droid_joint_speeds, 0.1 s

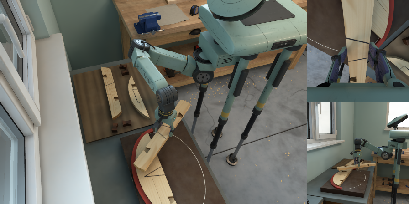R joints 23 109 -74 118 -65 94 58, 526 256 123, -1 -1 -100, 65 -76 0, 57. Torso joints 562. Base. Camera 777 874 1097, -20 -62 -76, -96 29 1

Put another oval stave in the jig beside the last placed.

[-0.64, -0.09, -0.14, -0.49, -0.20, 0.10, -1.07, 0.60, 0.000, 0.000, 0.000, 0.00]
